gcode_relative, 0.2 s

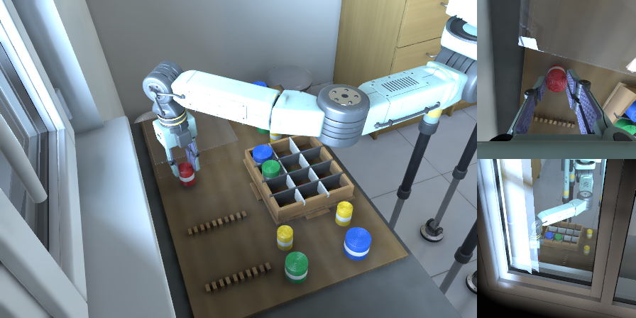R 864 -176 78, 0 0 -100, -98 -21 0, 37. Base. Camera 950 540 781, -22 -68 -70, -93 37 -7

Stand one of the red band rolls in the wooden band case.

G91 G1 X-2.6 Y1.4 Z32.4 A0.0 B0.0 C0.0 S28.4
